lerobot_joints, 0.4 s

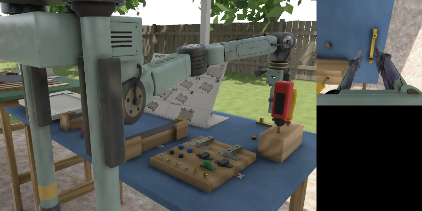R joints -15 100 88 45 -96 -99 54, 896 -99 86, -2 0 -100, 100 8 -2, 34. Torso joints 617. Base. Camera -131 -501 360, 68 69 -26, 71 -71 0
{"j1.pos": -14.7, "j2.pos": 99.7, "j3.pos": 88.2, "j4.pos": 45.5, "j5.pos": -96.4, "j6.pos": -99.1, "j7.pos": 54.1, "grip.pos": 29, "t1.pos": 617.4, "forward.pos": 0.0, "left.pos": 0.0, "turn_left.pos": 0.0}

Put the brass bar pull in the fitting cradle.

{"j1.pos": -11.7, "j2.pos": 98.9, "j3.pos": 88.6, "j4.pos": 40.0, "j5.pos": -94.8, "j6.pos": -97.9, "j7.pos": 59.1, "grip.pos": 29, "t1.pos": 617.5, "forward.pos": -0.1, "left.pos": 0.1, "turn_left.pos": 0.0}
